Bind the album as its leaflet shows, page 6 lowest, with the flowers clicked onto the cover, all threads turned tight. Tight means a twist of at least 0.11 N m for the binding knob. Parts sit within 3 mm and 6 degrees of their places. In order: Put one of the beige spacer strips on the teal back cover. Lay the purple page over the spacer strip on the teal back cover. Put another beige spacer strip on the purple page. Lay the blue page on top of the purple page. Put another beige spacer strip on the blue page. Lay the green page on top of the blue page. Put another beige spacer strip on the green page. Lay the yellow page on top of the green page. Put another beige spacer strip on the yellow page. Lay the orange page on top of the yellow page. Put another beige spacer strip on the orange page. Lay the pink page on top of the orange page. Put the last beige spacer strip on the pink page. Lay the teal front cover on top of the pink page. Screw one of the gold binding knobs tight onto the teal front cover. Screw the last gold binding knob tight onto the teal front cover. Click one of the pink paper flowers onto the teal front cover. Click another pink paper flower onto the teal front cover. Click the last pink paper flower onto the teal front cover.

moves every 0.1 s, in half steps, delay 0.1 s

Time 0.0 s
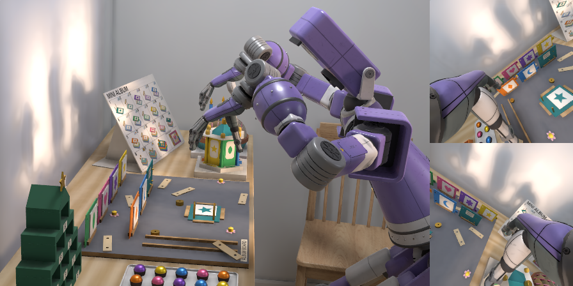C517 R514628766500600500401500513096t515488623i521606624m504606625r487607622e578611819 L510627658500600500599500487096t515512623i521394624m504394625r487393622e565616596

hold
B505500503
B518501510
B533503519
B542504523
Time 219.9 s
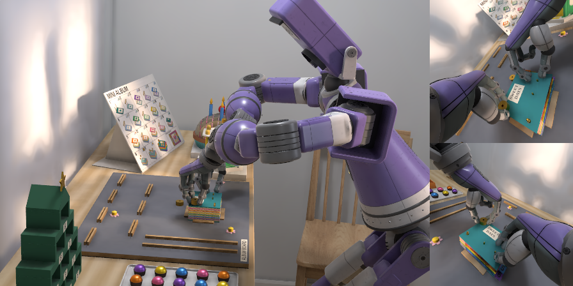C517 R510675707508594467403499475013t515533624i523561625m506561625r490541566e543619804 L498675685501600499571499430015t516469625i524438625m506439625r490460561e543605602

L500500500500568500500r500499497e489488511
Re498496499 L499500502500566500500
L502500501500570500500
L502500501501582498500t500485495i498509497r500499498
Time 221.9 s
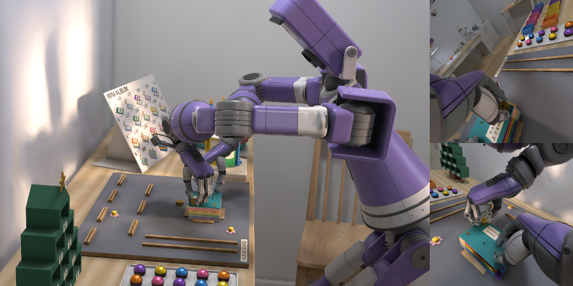C517 R510675707508594467403499474014t515533624i523561625m506562625r490541566e543618804 L498675685501600500430501571015t515470624i523438625m506440625r490458556e519606648

Lt500488497i500505499m500504499
L501500498500498500500t500496499i500502499m500501499
L501500498500488500500t500501500i500499500m500499500
L501500498500452500500t500501500e500502492
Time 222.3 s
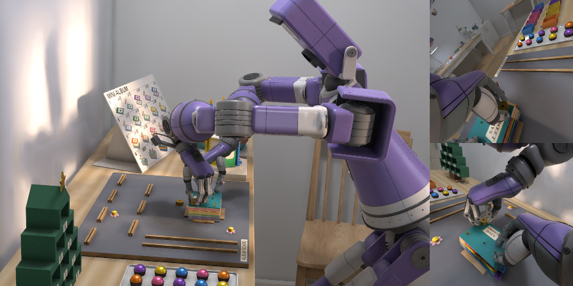C517 R510675707508594467403499474014t515533624i523561625m506562625r490541566e543618804 L498675685500600500429500570017t515471625i524438625m506439625r490457556e519606648

L500500500500412500500t500501500i500498500m500498500
L498500499500392500500t501501500i500497500m500498500e507514458
L498500499500388500500m500498500
Rm500502502 L500500500500386500500i500499500m500498500r500501501e520506427
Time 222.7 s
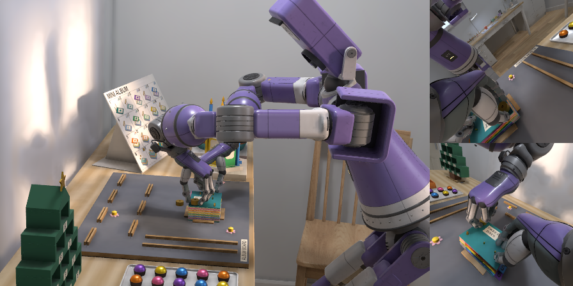C517 R510675707508594467403499474013t515533624i523561625m506561625r490541566e543619804 L498675685500600500401500514021t515473625i523436625m506437625r490457556e520608643

L500500500500384500500m500498500r500502505
L498500499500386500500r500501505e537496409
L498500499502384501500t500499499r500501505
L500500500501386502500i500499500r500501505e552484408
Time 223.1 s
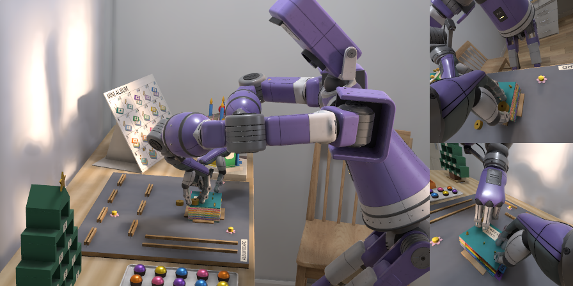C517 R510675707508594467403499475013t515533624i523561625m506561626r490541566e543618804 L498675685500600499425499434023t515473625i523435625m506435625r490459561e526609626

Rm500502501 L500500500501388502500r500501504
L500498500501394502500r500501503e551470433
L500498500502402501500
Re499500498 L499498502502416501500r500500501e528452474
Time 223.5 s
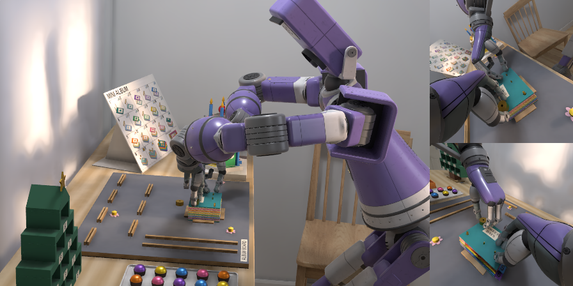C517 R510675707508594467403499475013t515533624i523561625m506561626r490541566e543618804 L498675685500600498496498400022t515472624i523434625m506435625r490460565e536604609

L499500502502432501500
L500498500502444501500e508462500
L502500501500446500500e511486491
Rm500503500 L504502501500442500500e512530480
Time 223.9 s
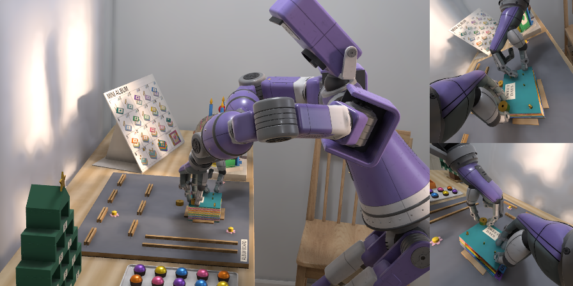C517 R510675707508594467403499475013t515533624i523561625m506561626r490541566e542618804 L498675685500600499544499410023t515472624i523434625m506435625r490460566e541595606

Re500500500 L500500500500434500500e510560478
L496498499499426502500e506572485
L496500499499416502500e493574504
Rm499501501 L496500499499402502500
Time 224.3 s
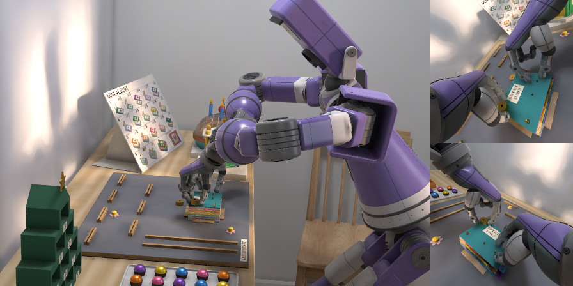C517 R510675707508594467403500475014t515533624i523561625m506562625r490541566e542618804 L498675685501600499582499443023t515472624i523434625m506434625r490460566e542605603

L498500499501408502500
Rm500501502 L498498501501446502500
hold
hold
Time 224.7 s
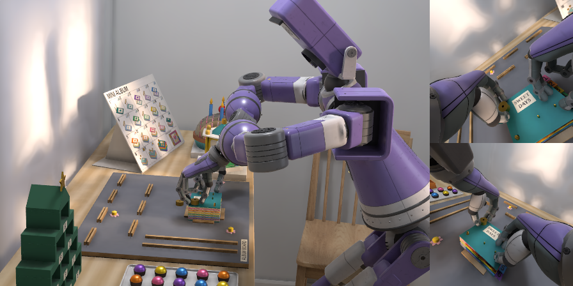C517 R510675707508594467403499474014t515533624i523561625m506562625r490541566e542618804 L498675685500600500600500491023t515472624i523434625m506434625r490460566e537613609

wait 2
Lt500497500i500503500m500504500
L499500502498502499500i500504500m500505500
Lt500499500m500505500
L499500502500504500500t500502500i500504500m500505500
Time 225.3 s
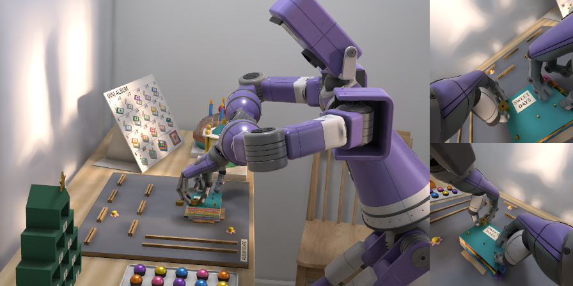C517 R510675707508594467403499475013t515533624i523561625m506561625r490541566e542618804 L498675685500600499600500490019t515471624i523436625m506438625r490460566e536613609

L500500500500508500500i500504500m500500499
L500502500500516500500t501499500i500499500m500501499
L502502501501550498500t501493499i500501499m500503498r500500499
L502502501501586498500t501491499i499503499m500505499r500500497e539478457
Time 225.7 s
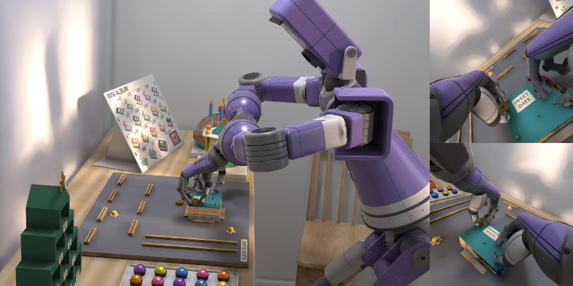C517 R510675707508594467403499475013t515533624i523561625m506561625r490541566e542618804 L497675685500600499599500484019t515473624i524438626m506439625r490460566e537613608

L502500501501590498500t500493499m500504499e529466469
L502500501501582498500t500493498i499504499m500505498r500500497
L502502501501576498500t500492498i499505499m500506498r500500497
L500500500502572501500t500491497i499505498
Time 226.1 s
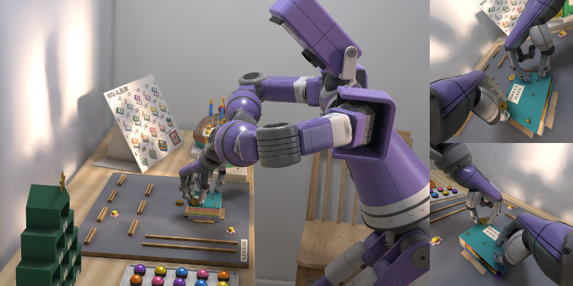C517 R510675707508594467403499475013t515533624i523561625m506561625r490541566e542618804 L498675685501600499571498429016t516470624i523438625m506440625r490460563e543607602

L500500500500570500500t500489497i499506498m500507497r500500497
L500500500500572500500t500488497
L500500500501582498500i499507498m500507497r500499497e483550518
L502500501501594498500
